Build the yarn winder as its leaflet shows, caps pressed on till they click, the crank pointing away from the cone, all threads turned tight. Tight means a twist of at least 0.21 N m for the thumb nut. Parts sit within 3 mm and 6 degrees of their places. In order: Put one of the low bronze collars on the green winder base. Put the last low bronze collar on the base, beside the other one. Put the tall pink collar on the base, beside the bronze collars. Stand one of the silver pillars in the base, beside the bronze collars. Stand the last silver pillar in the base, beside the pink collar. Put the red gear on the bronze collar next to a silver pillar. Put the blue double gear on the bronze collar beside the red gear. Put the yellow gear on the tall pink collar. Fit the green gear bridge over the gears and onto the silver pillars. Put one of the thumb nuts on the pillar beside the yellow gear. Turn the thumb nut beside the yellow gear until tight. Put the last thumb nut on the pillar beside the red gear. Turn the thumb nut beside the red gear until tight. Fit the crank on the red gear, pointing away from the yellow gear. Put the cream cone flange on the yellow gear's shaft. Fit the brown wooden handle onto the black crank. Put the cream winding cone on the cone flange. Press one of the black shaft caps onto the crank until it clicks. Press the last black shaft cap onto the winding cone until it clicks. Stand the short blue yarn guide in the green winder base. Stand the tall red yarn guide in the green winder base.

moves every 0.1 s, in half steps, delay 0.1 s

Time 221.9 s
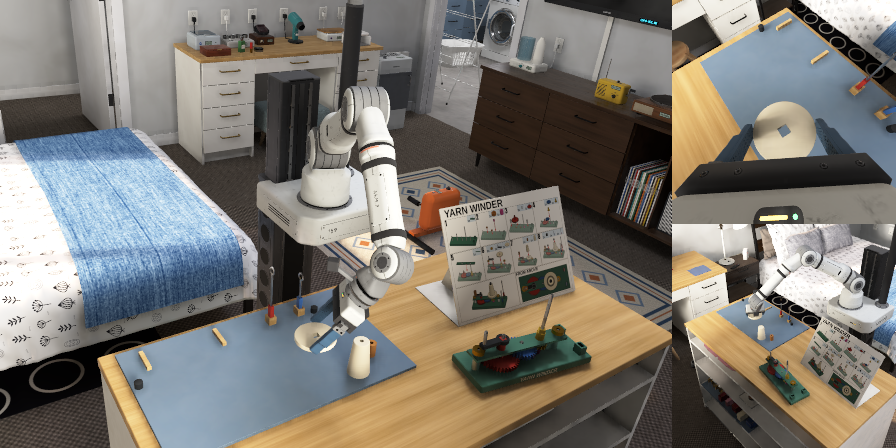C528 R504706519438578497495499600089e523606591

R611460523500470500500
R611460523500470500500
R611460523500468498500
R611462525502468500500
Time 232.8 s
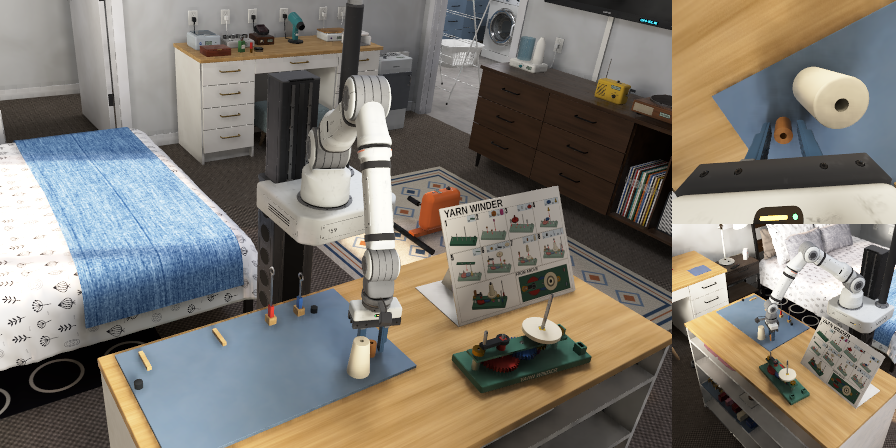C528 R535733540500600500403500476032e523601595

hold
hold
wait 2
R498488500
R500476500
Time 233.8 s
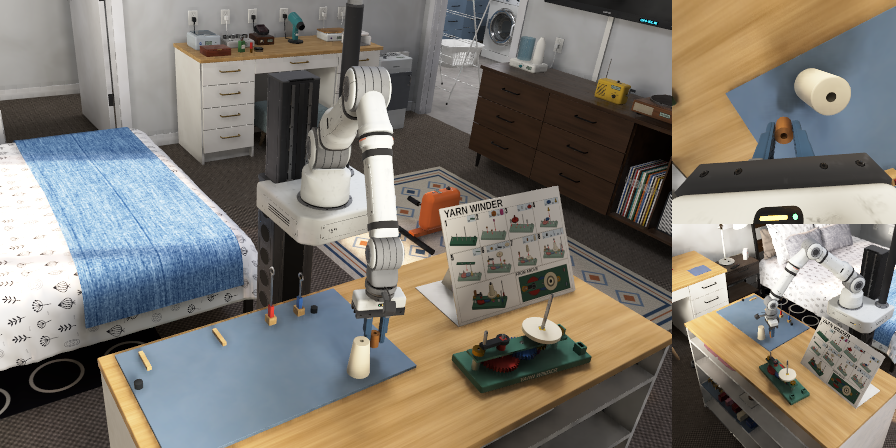C528 R537724540500600500403500476023e523597599

R591430483501498496500
R598436482501498496500
R604442481503500495500
R611450482503500493500
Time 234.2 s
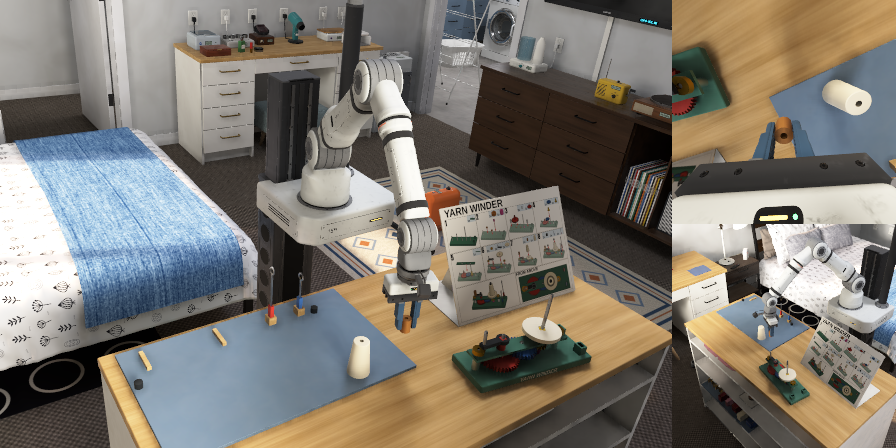C528 R555710537502600501403502476023e529593603

R613460482503500493500
R613468482501500494500
R612476480501500496500
R607484483501498496500
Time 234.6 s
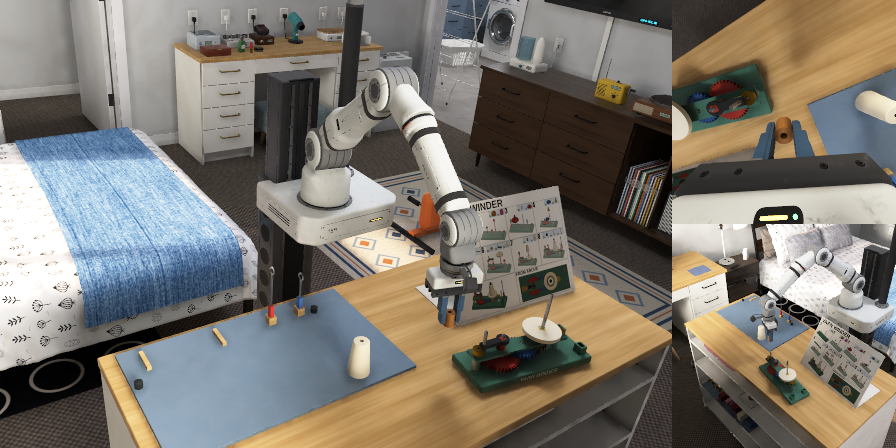C528 R578702533506600503403506476023e538597604

R585492486501498496500
R559496490
R536498494
R522500496
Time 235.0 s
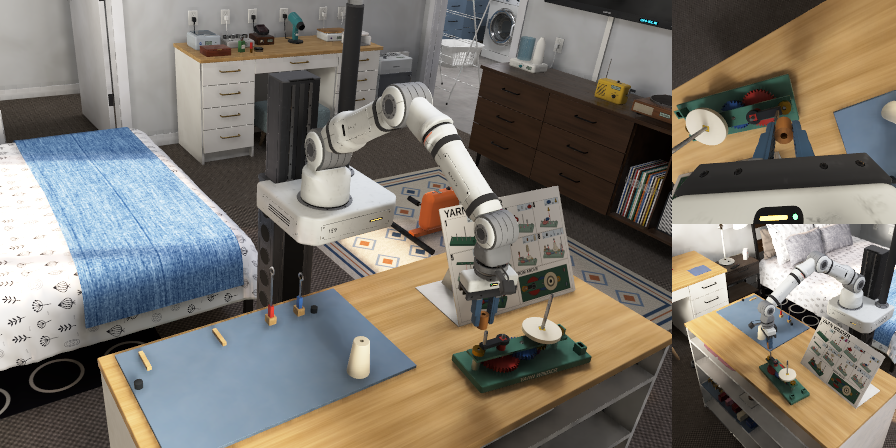C528 R593701530507600504403508475023e547605601

R510500498
hold
hold
hold
hold
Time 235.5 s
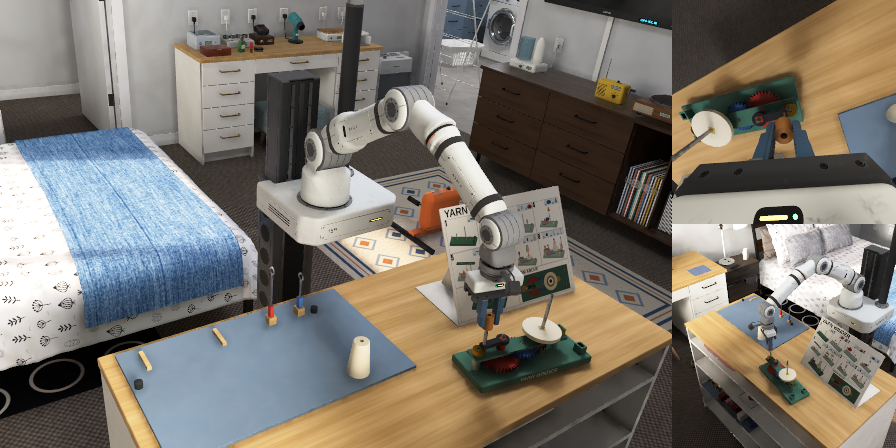C528 R595701529508600504404508475023e548606601

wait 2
R500506502
R501512504
R503514506
R503514504500500498500
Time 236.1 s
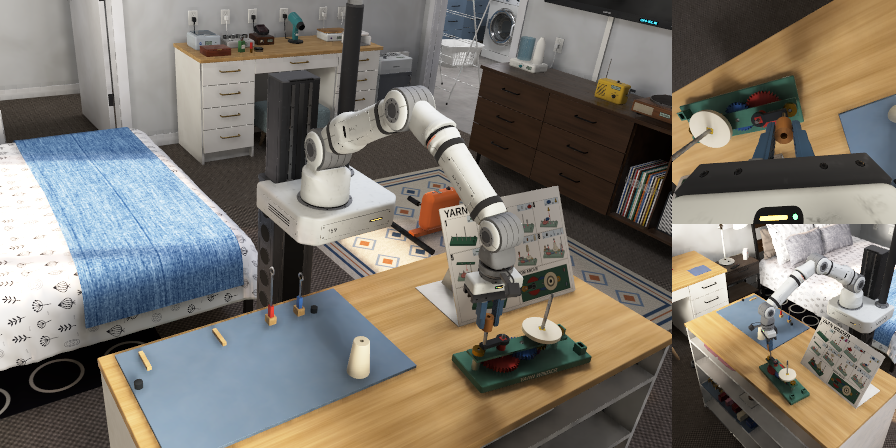C528 R595702530508600504404508475023e548607601

R500514502
R500514500
R500514500
R502514502
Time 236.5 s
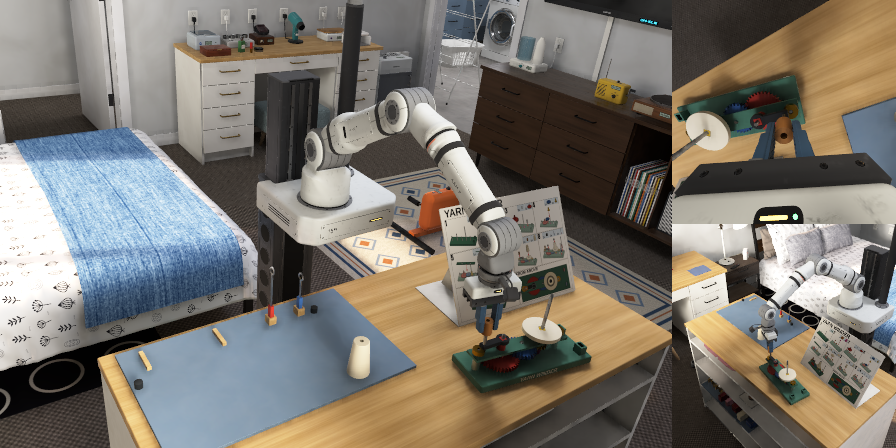C528 R596705530508600504404509475023e549607601

R500518502
R500520502498502500500
R500526502500504500500
R502526502500504500500
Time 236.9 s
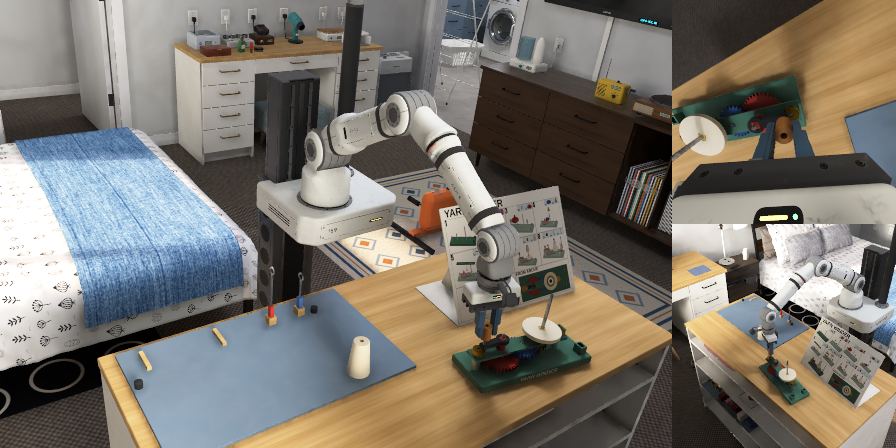C528 R596709531508600503403509476023e549609600

R502522502
R500514502
R500506502
R500502500500502500500
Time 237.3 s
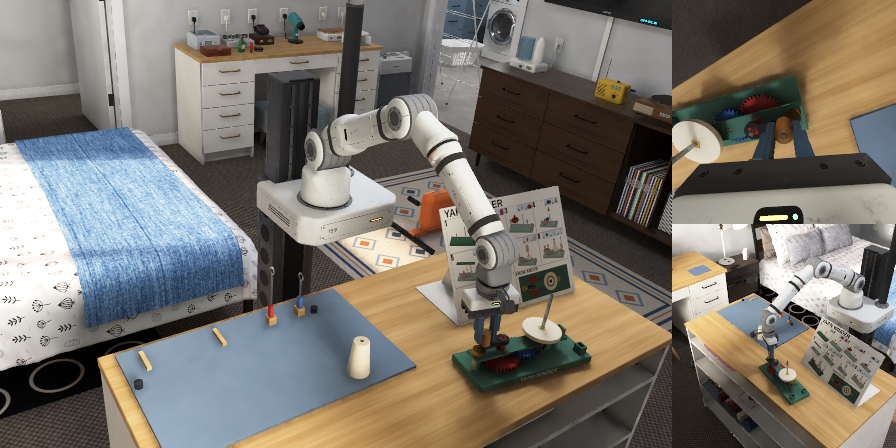C528 R596713531508600503403509477023e550611599

hold
hold
R500502500500500500511
hold
hold
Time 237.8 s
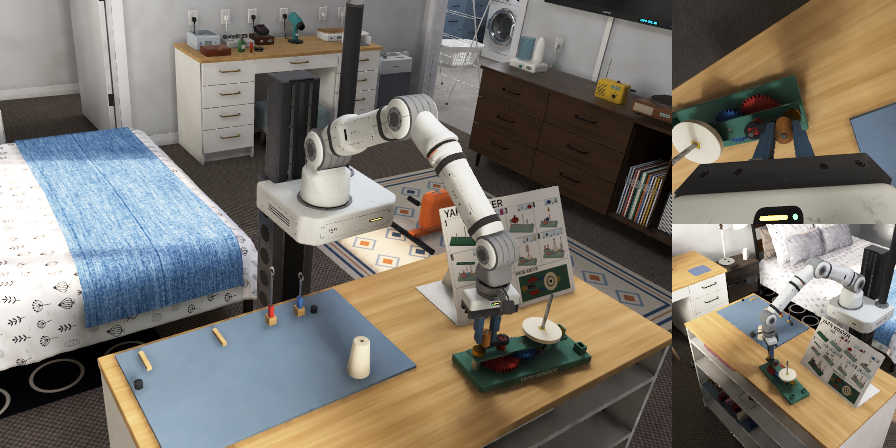C528 R596713531508600503403509478023e550611599

hold
R498496500
R500482500
R500470500
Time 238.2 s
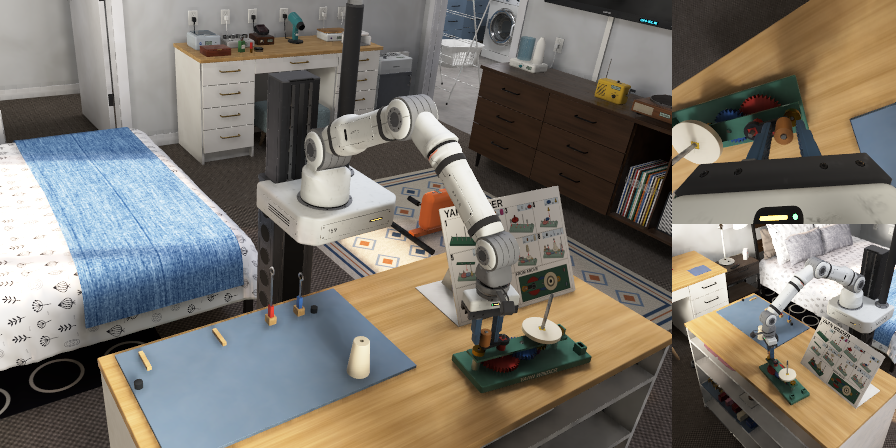C528 R596713531508600504403509478034e550611599

R500460500
R496460501
R490458500500502500500
R476460500500504500512
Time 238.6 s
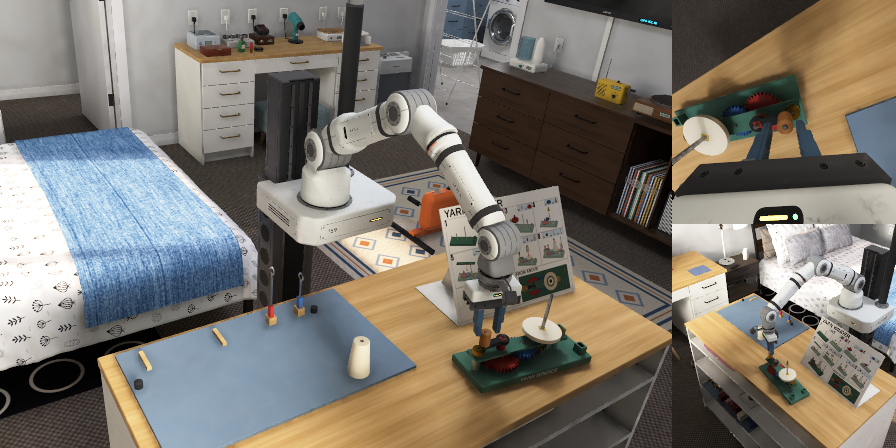C528 R596707531508600503403509478034e549608601

R455472497500512502500
R434490494500522502523
R420504493503530504500
R412508492503534504510
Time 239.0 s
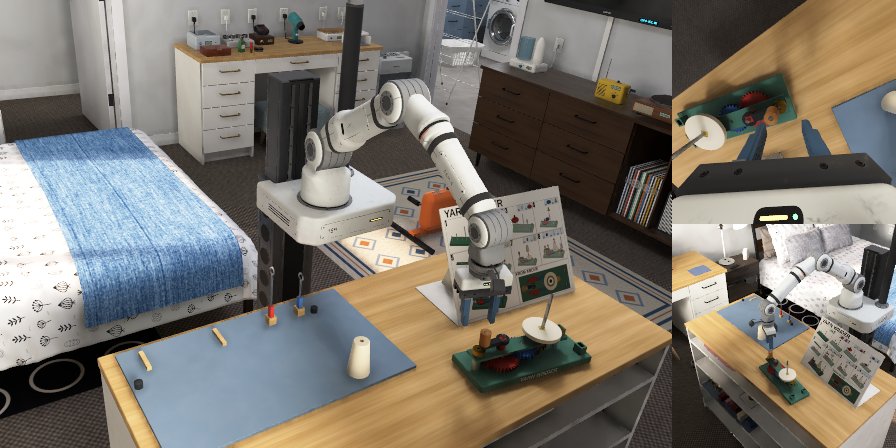C528 R588701530508600503401508486054e544602602

R408508493501536504500
R408508493501536506500
R408508493501536506500
R408510493501536506500
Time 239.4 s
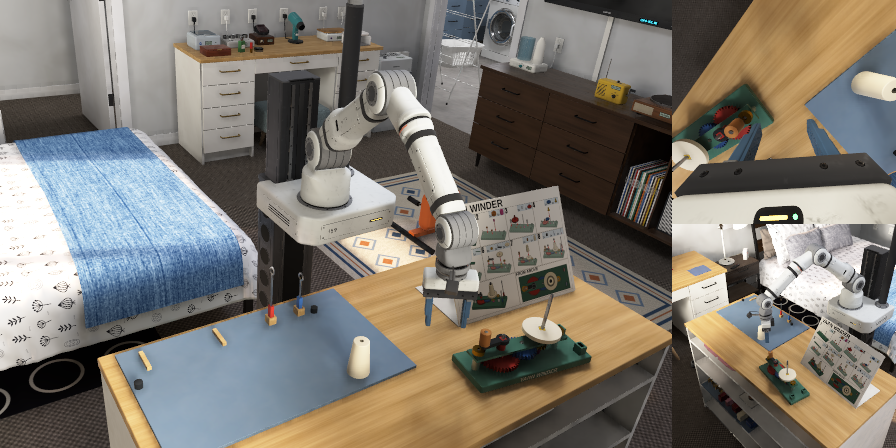C528 R570703529506600502401505511064e536598602

R408510493501536504500
R408508493499536504500
R408510493499536504500
R408510493499536504500
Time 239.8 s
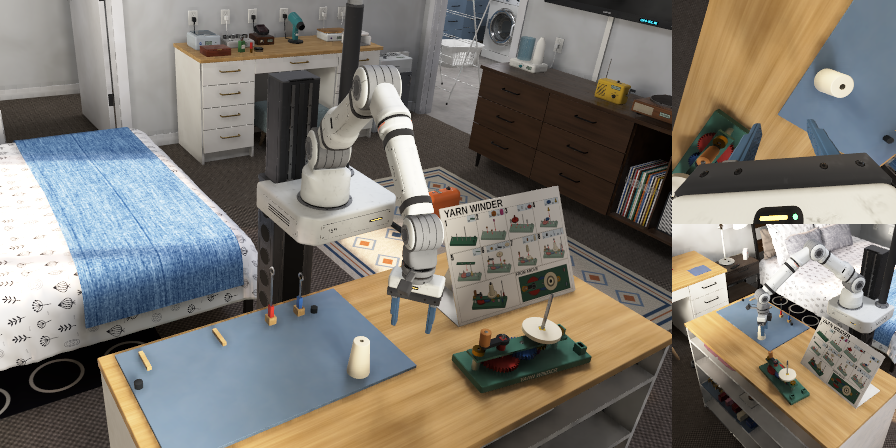C528 R551705527503600501406502535064e528596601

R412508492501534504500
R418508493501528504500
R436506494501518504500
R455504497
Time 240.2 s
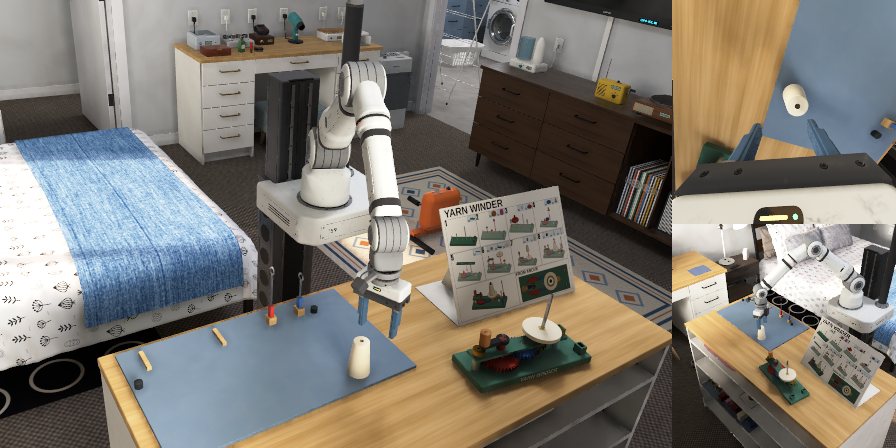C528 R534707526501600501417500556064e520595600

R478502500
hold
R498500500
hold
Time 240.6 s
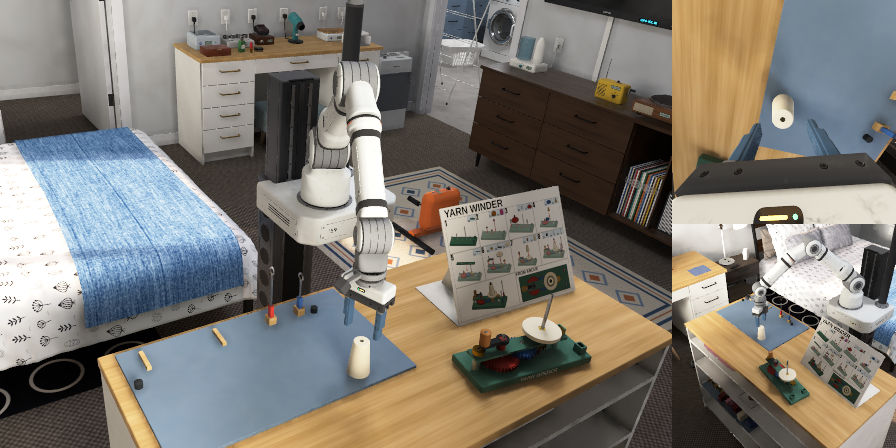C528 R528708526500600501419499559064e517595599

hold
R502512498
R502524498
R500542498
R500550498
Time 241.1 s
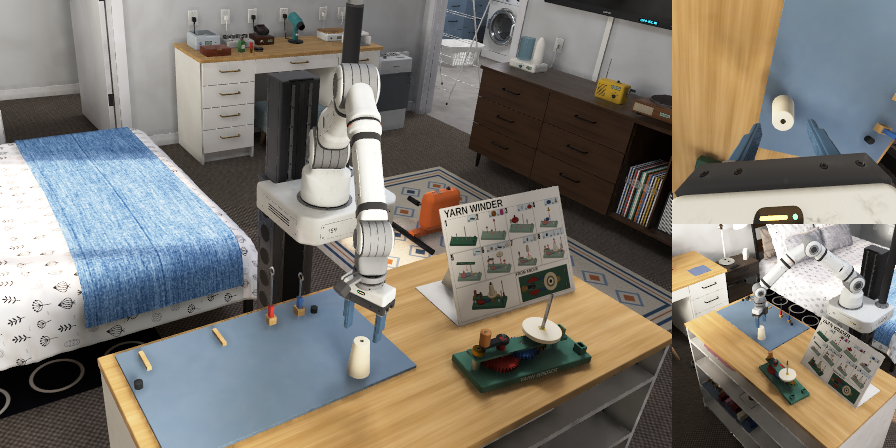C528 R528710525500600501419499559064e517596598

R500550500
R500542500
R500528502
R500518500
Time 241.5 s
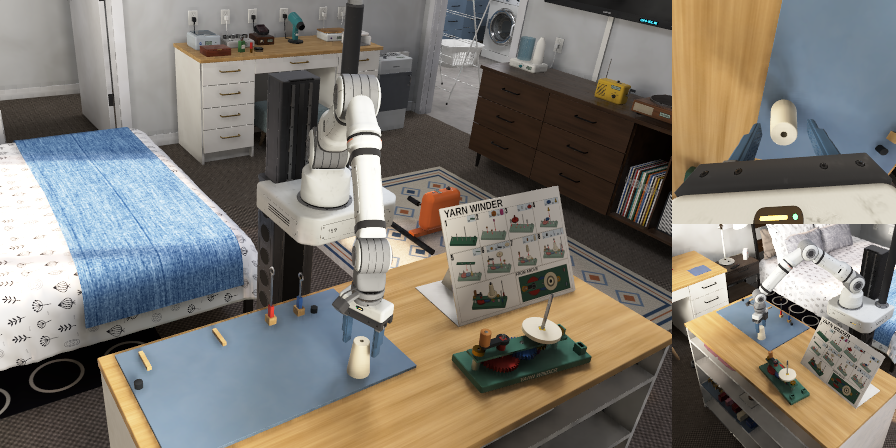C528 R528719525500600501419499559064e518601594

hold
hold
hold
hold
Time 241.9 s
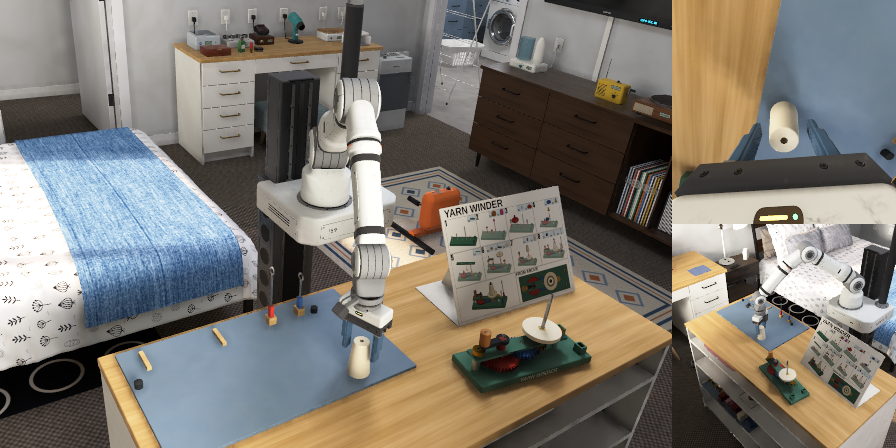C528 R528722525500600501419499559064e518602593

hold
R500500500500502500460
R498500502500502500460
R498500502500500500460
R500498500500500500460
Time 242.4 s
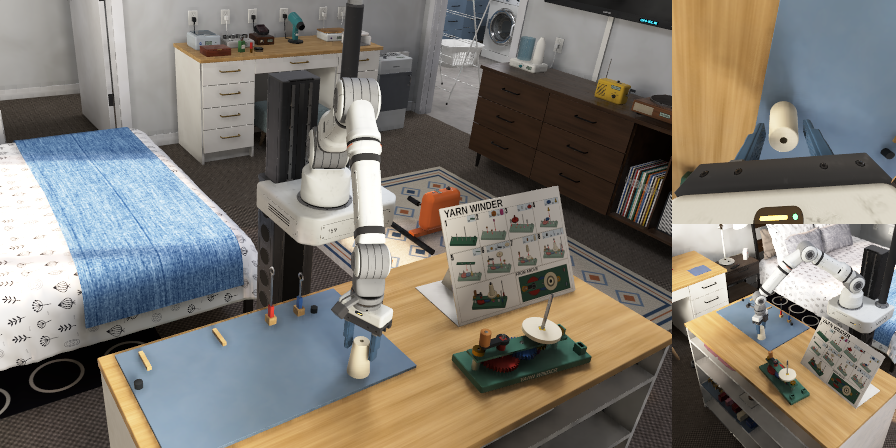C528 R528722525500600501419499559049e518602593

R500498500500500500460
R500500500500500500490
R500500500498500500490
R500500500498500500490
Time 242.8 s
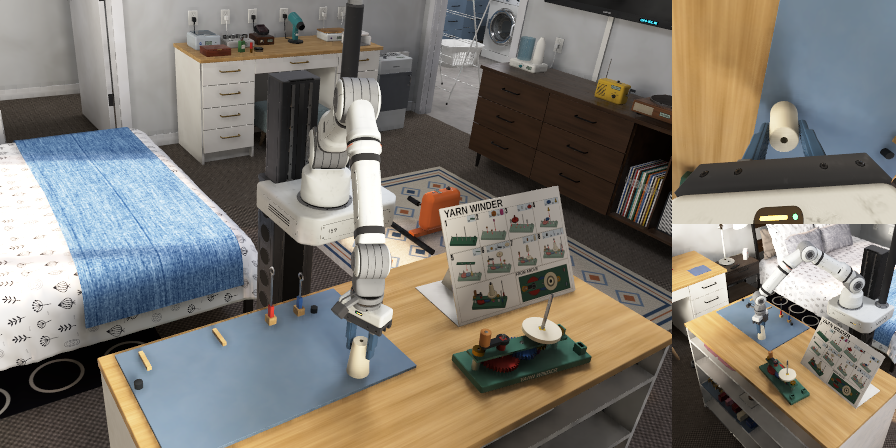C528 R528722525500600501419499559041e518602593

R500500500500500500500
hold
hold
hold
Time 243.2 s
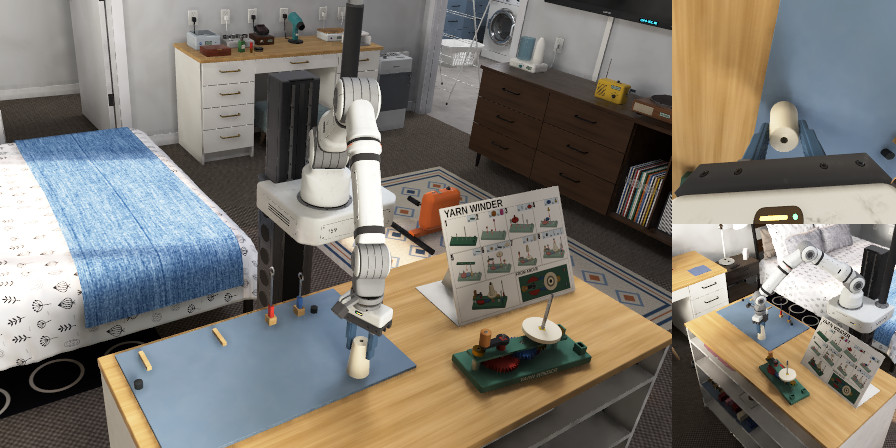C528 R528722525500600501419499559041e518602593

hold
R500488500
R500476500
R502460502
R509450503
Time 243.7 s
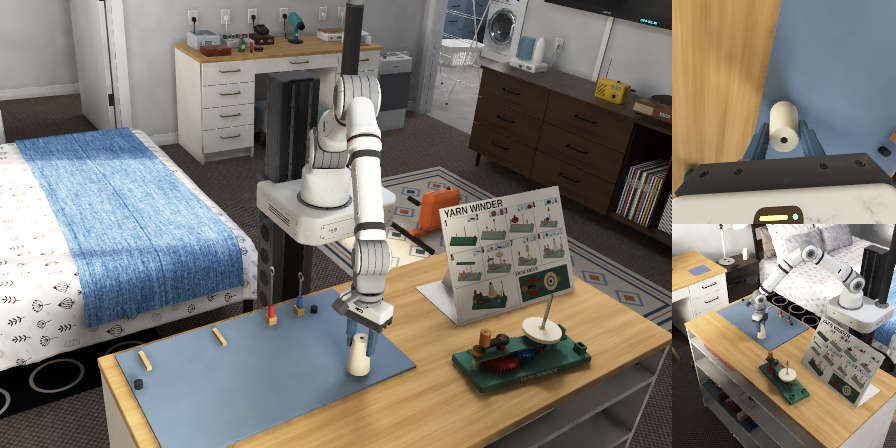C528 R528719525500600501419499559041e518601594

R527434504
R550424508500502500500
R577430514500504500500
R596446517500506500500
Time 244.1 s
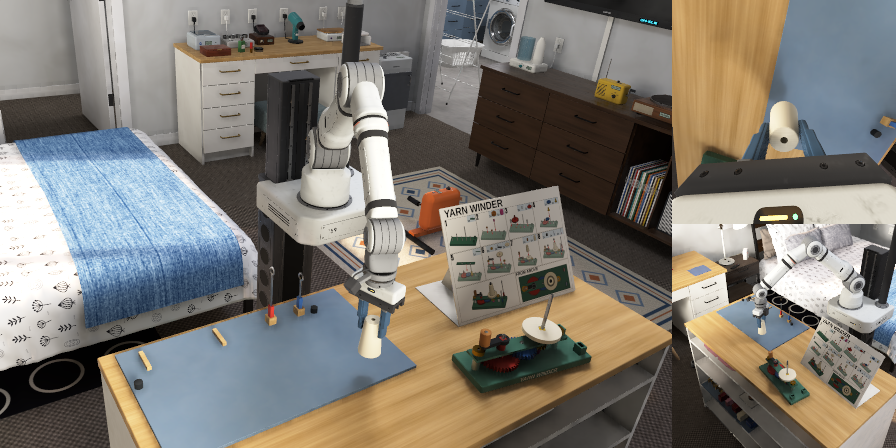C528 R535706526499600500420499560041e520595599

R606460517
R608462517500504498500
R608462519502506498500
R608460519500506498500
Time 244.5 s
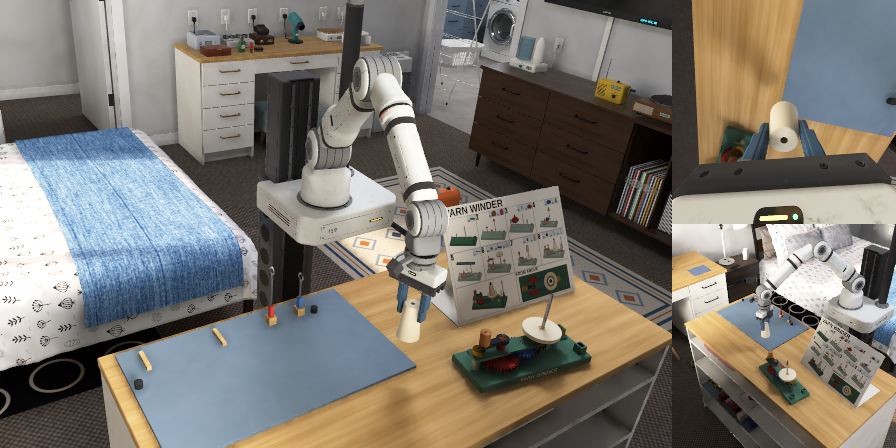C528 R556697530500600500422500563041e529592605

R608462519500506500500
R606462519500506500500
R606464519500506500500
R606464517500506498500
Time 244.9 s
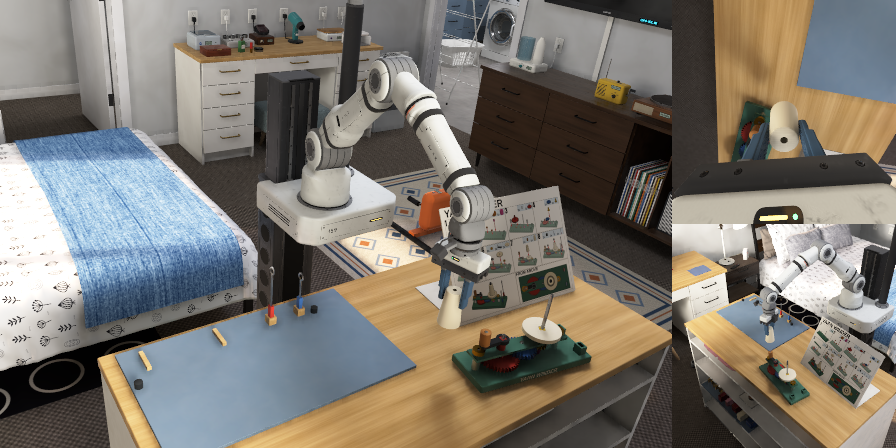C528 R577689533499600500425499566041e538593608

R608462519500506498500
R608462519500506500500
R608462519500504500500
R606464519502504500500
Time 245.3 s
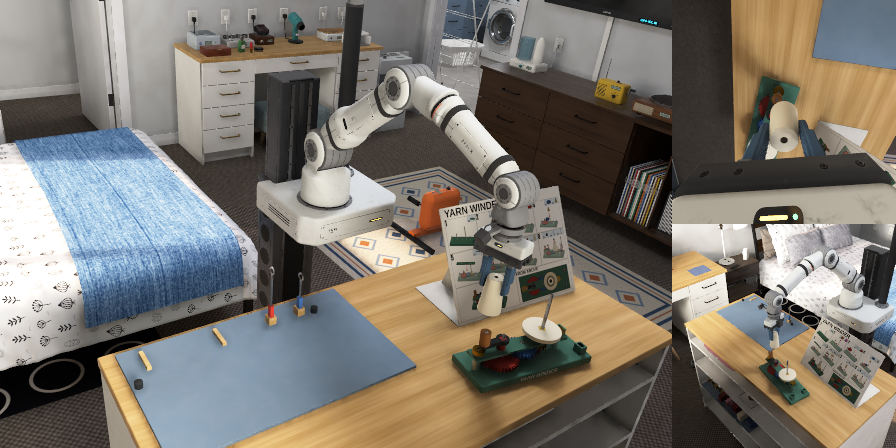C528 R599682537499600500428499569041e548596610

R604464518500506498500
R600466516
R583470515500504500500
R563478512
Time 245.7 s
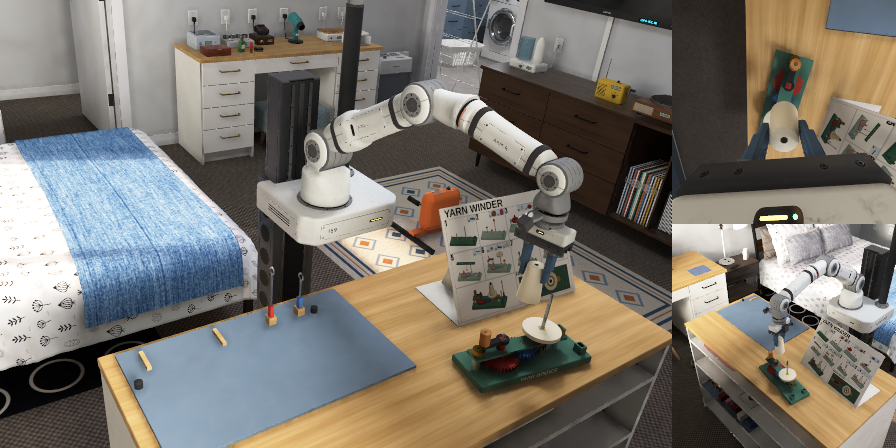C528 R620675540499600500430500571041e559605610

R540486508
R523492504
hold
hold
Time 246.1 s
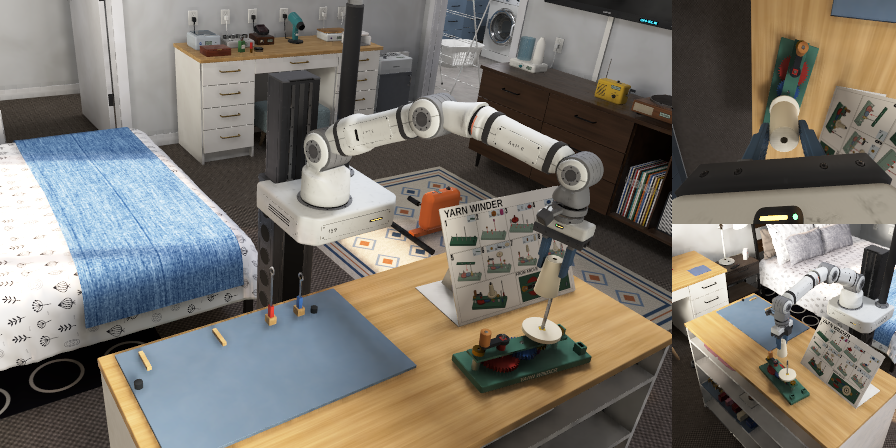C528 R628672541499600500430499572041e565612609

hold
hold
R500498500
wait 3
R508502509
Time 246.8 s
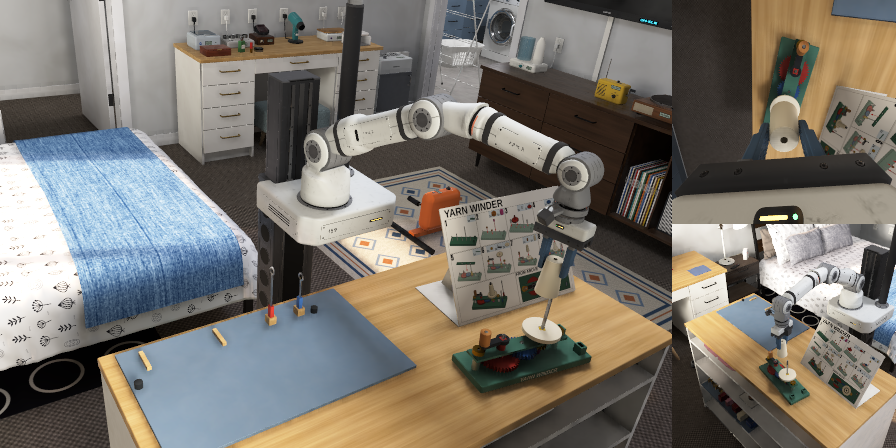C528 R628672541499600500430499572041e565613609

R517504518500500498500
R524506522
R524506522
R519508517
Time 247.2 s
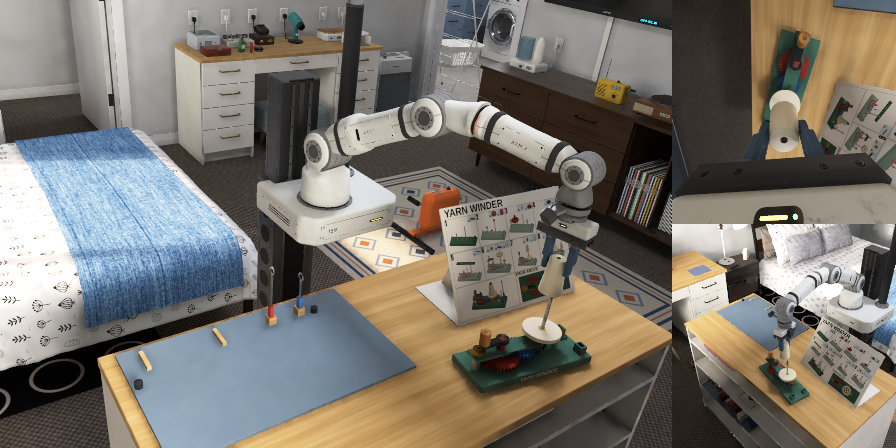C528 R631673544500600500430500572041e566612611

R514508514
R507510507
R503512504
R500514502
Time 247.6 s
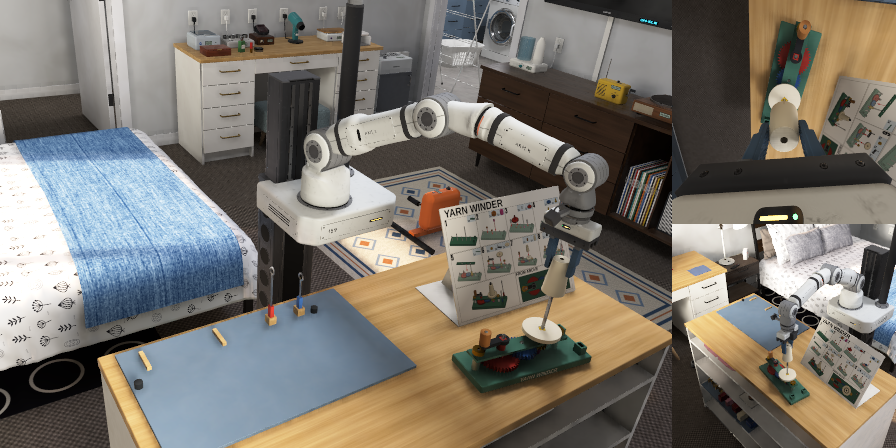C528 R634675547500600500430500572041e568613612

R500512500
R500514500
R500518500
R500532500
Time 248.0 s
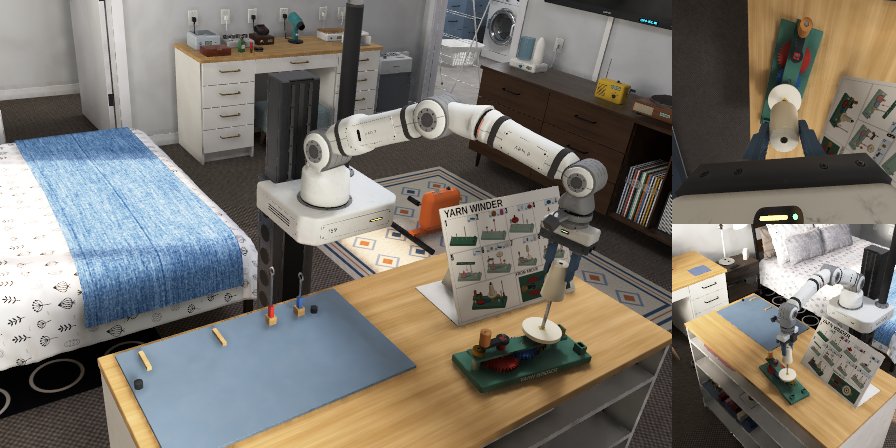C528 R634679547500600500430500572041e568613612

R500544500
R500554500
R500558500
R500558502
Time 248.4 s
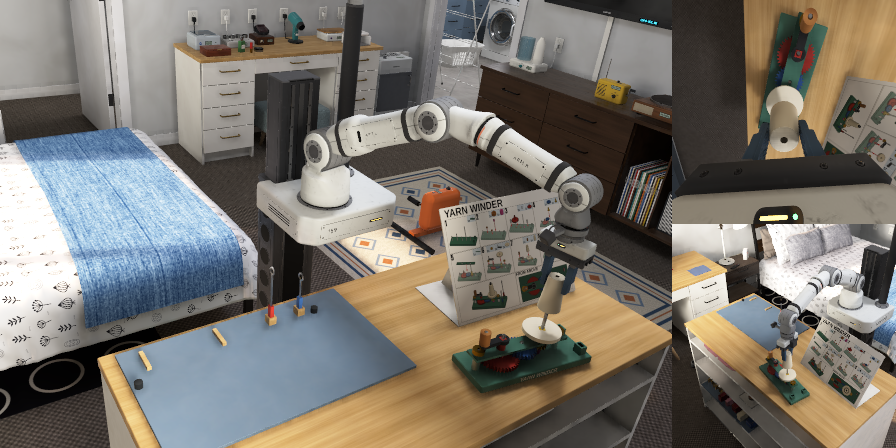C528 R634688546500600500430500572041e569615611

R500556502
R498548500
R500538500
R500524500
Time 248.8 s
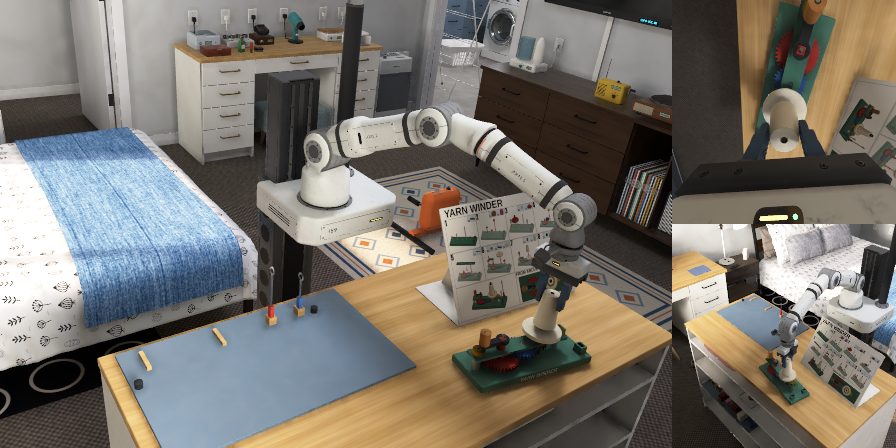C528 R634699547500600500430500572041e570618610

R500512500
R498504500
hold
hold
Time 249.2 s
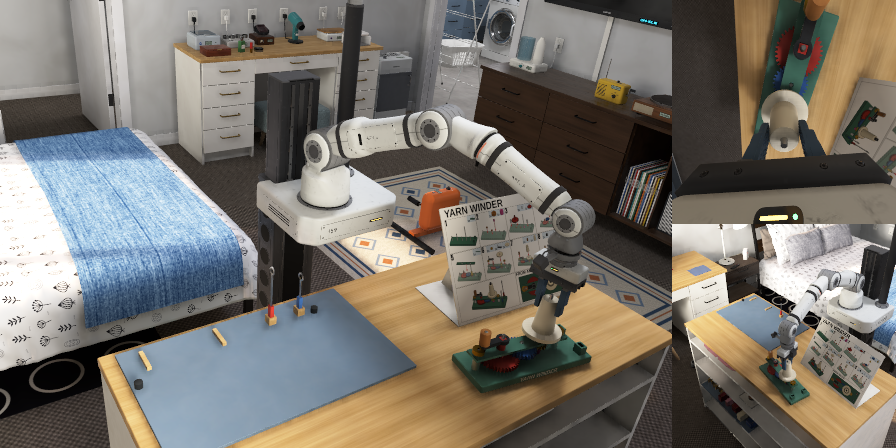C528 R634701547500600500430500572041e570619610

R500500500
hold
R500500500500500500510
hold
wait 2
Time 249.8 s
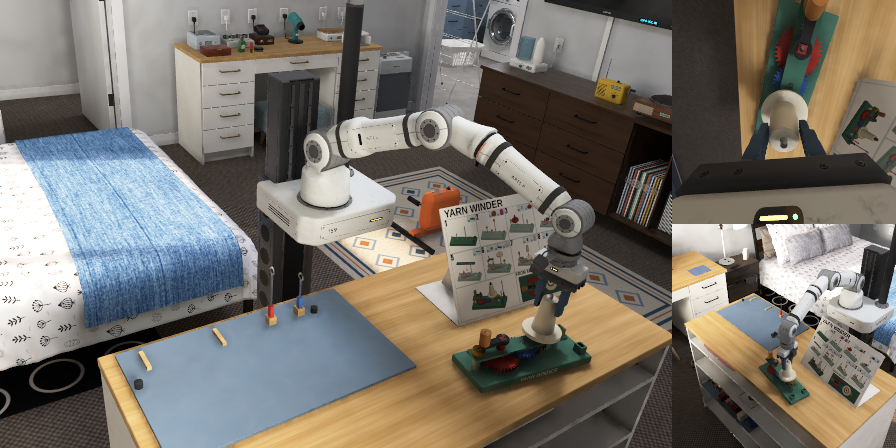C528 R634701547500600500430500572047e570619610

hold
hold
R500490500
R500476500
R500462500
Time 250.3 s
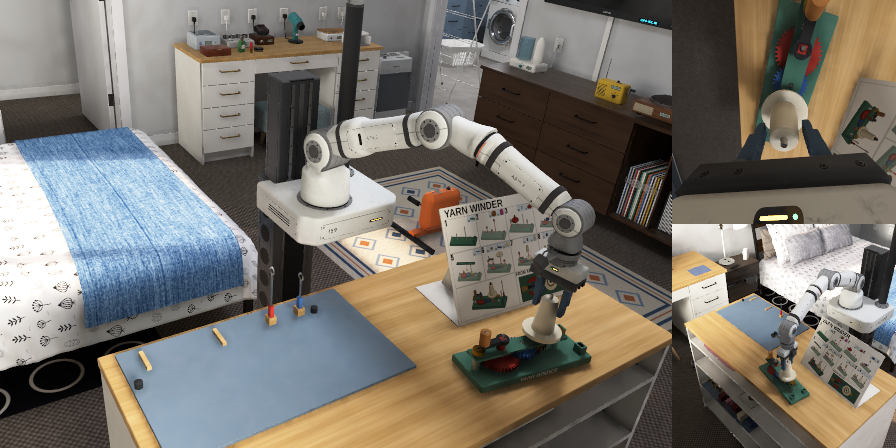C528 R634700546500600500430500572051e570619610

R498456502
R498454502
R496450503
R484448503500496500500
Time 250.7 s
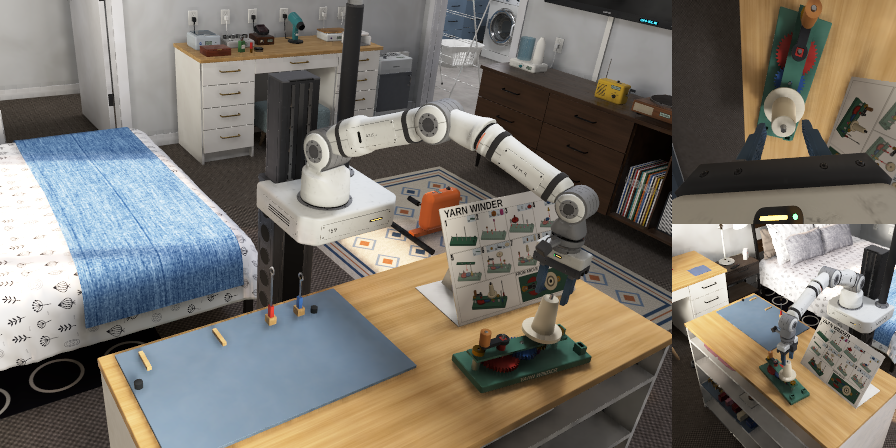C528 R634692547500600500430500572051e569616611

R463452508500492500500
R441470514502484500497
R428494518502474498500
R422514519504466497500
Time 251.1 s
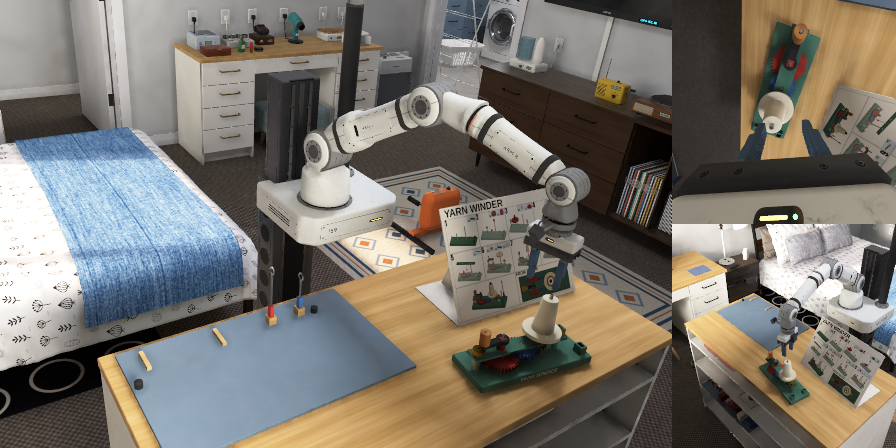C528 R625684549501600501425500566049e564607613

R422522519504462499497
R426522518504460499494
R426522518502460500500
R426522518504460499497
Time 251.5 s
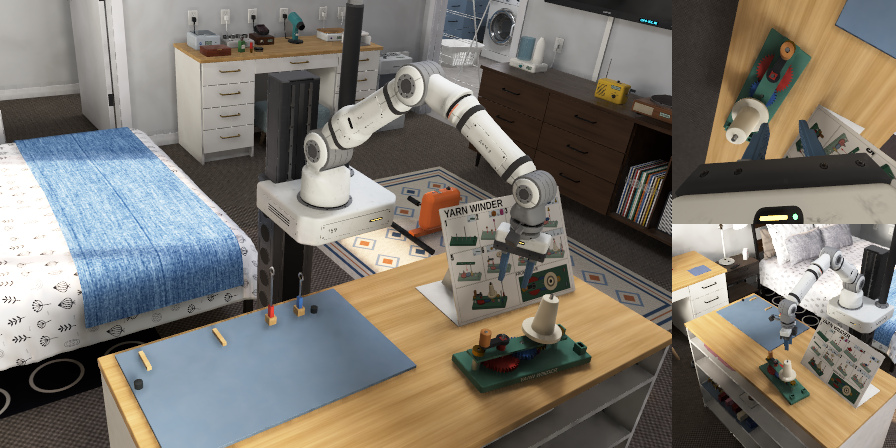C528 R610688552502600503410500544042e555596616

R426524518504460499500
R426524518504460499497
R426524518504460501500
R426522518504460501500
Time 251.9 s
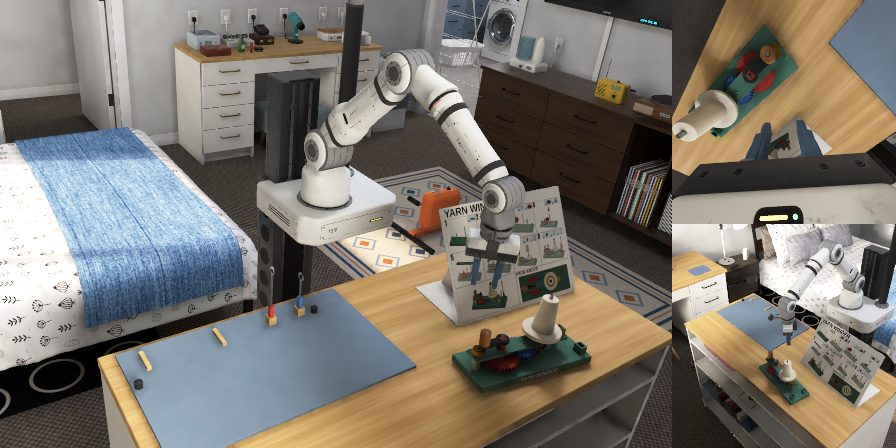C528 R595693556501600506401500517036e548590617

R426524518504460501500
R426524518504460499500
R424524518502460502500
R424522518502458502500
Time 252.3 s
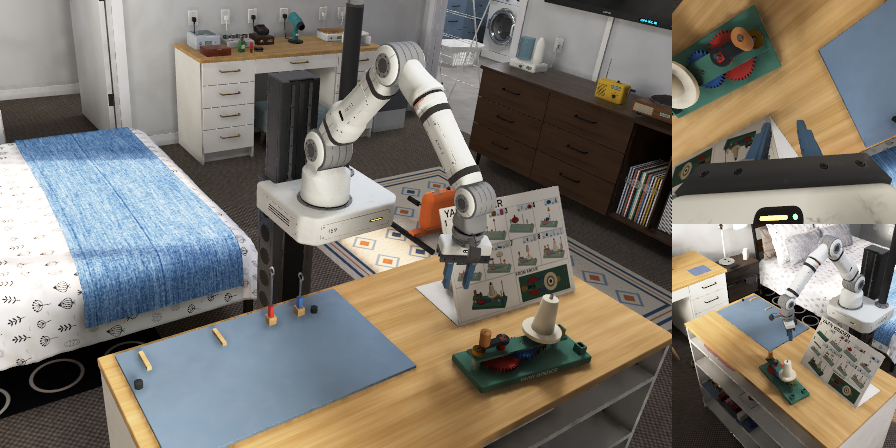C528 R580698560499600509401500489036e542586618

R426524518504458501500
R426524518504460501500
R424524518503460504500
R424524518503460504500
